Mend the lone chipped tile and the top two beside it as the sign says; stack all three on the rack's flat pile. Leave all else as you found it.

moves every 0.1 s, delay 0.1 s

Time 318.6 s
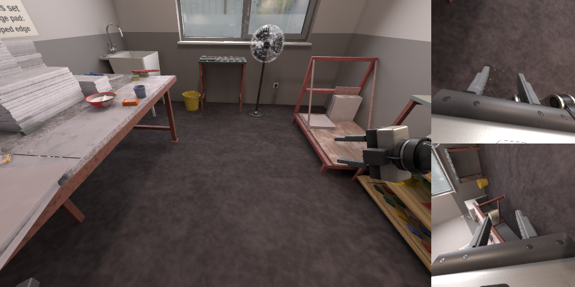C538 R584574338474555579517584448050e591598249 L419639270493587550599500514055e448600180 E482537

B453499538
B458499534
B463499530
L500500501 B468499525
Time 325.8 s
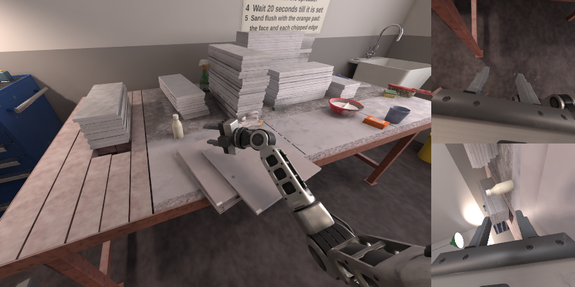C538 R488587375421526555520597483050e562599285 L419639270493587549599500514055e450600176 E482537

R458490462508481509500
R474494476505488506500
hold
R500500499
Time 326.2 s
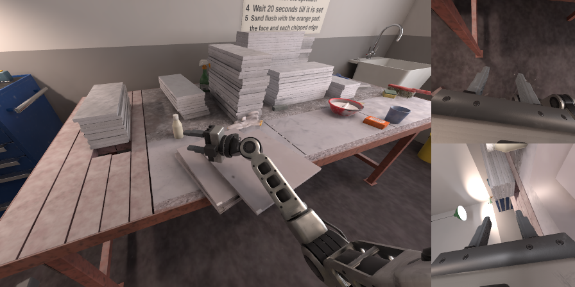C538 R474583362408513538512599495050e558601282 L419639270493587549599500514055e450600176 E482537

hold
B499500499
B497500493
B494500481
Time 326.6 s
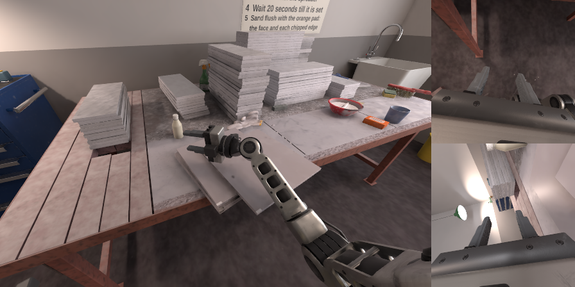C538 R474583362408513538512599495050e558601283 L419639270493587549599500514055e450600176 E482537

B489500467
R501500500 B484501455
L501500500 B480501444
R501500500 B478501435
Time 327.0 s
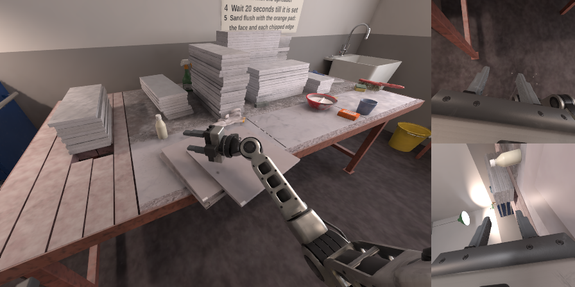C538 R474583362408513538512599495050e557601285 L419639270493587549599500514055e451600176 E482537

L501500501 B476502429
R501500500 B474502425
B474502424
B474502426
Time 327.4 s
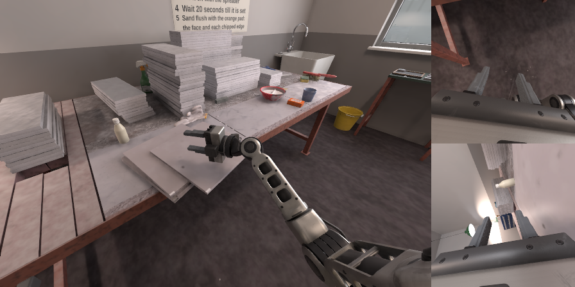C538 R475583362408513538512599495050e556601285 L419639270493587549599500514055e451600177 E482537

B476502430
B478501437
B482501446
L499500500 B486500457
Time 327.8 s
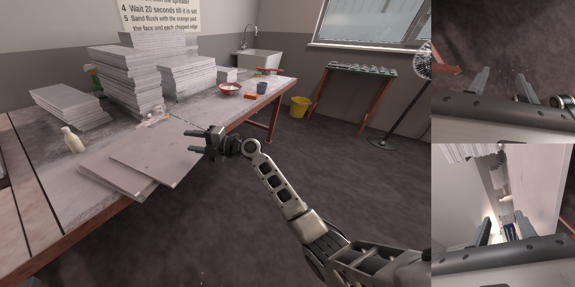C538 R475583362408513538512599495050e557601284 L419639270493587549599500514055e451600177 E482537

R498500500 B490500470
B494500483
R498500500 L499500499
hold
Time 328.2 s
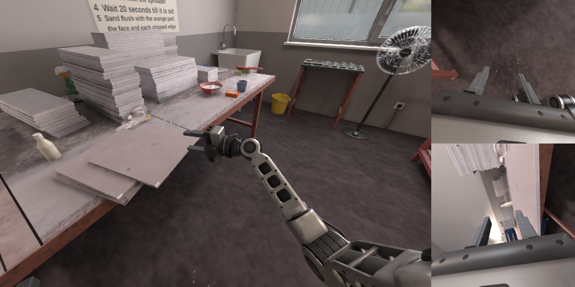C538 R474583362408513538512599495050e558601283 L419639270493587549599500514055e450600177 E482537

L500500500
hold
hold
R499520502
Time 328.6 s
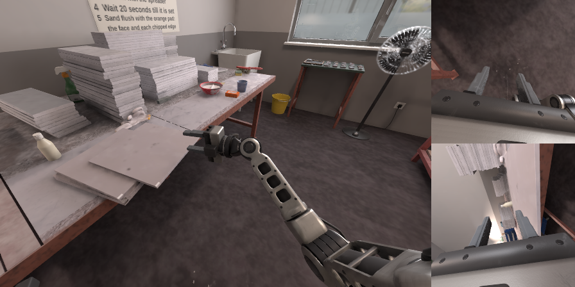C538 R474583362408513538512599495050e558601282 L419639270493587549599500514055e450600176 E482537

R497539504
R494546505500499500500
R490539506
R482524509
